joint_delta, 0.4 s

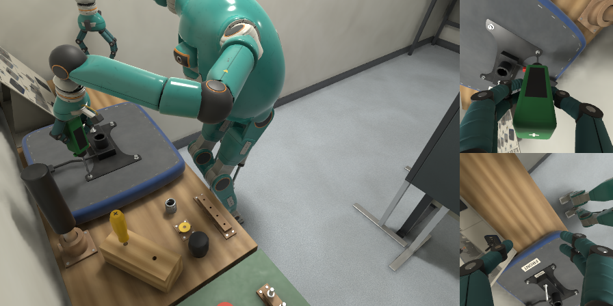R joints 104 73 -64 120 104 -95 -81, 417 -188 990, 0 -1 -100, -89 46 0, 75, tips 0 -47 145, 12 46 147, -12 46 146. L joints 88 74 -48 91 -82 84 73, 573 252 992, 18 -29 -94, 83 56 -1, 35, tips 0 26 145, 12 -26 146, -12 -27 146. Torso joints 427. Base. Camera 535 989 1523, -37 -63 -68, -88 48 4

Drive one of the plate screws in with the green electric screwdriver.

R500500500499500500500501t500499500i500500500m500501500 L498498498498500500499486t500469487i500527490m500527490
